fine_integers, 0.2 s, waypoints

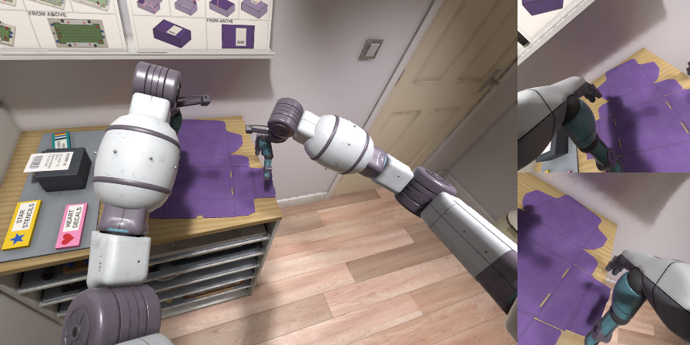R 832 -174 959, -23 9 -97, 89 -39 -25, 119, tips 22 -25 145, 30 137 149, 6 138 150. L 921 103 1076, -13 4 -99, -97 20 14, 119, tips 22 26 145, 30 -139 149, 6 -139 150. Base. Camera 330 243 1630, 52 -42 -74, -49 -86 14
83227,-17367,95940,-24528,-15997,2178,11900,2169,-2514,14493,2982,13680,14923,572,13778,15008,92121,10337,107597,19275,-23727,-1753,11900,2156,2554,14531,2982,-13868,14918,573,-13882,15011,0,0,0

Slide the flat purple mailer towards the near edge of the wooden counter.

83446,-17396,93765,-24613,-15956,1941,11900,2166,-2272,14744,2985,13182,15253,572,13330,15305,95397,15729,104413,18180,-24298,-2251,11900,2153,2258,14682,2982,-13121,15263,573,-13282,15307,39,62,-7
